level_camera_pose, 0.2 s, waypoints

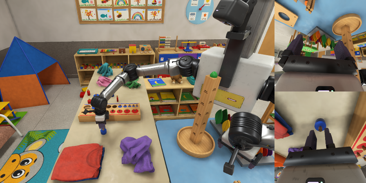R -223 681 722, 0 100 0, -4 0 100, 27. L 361 467 353, 32 91 24, -60 0 80, 94. Base. Camera 754, 0 51 86, 100 0 0
R444670430500600500496500600027 L590617338532591524440500580094 B500500500

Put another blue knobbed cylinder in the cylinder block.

R444671431
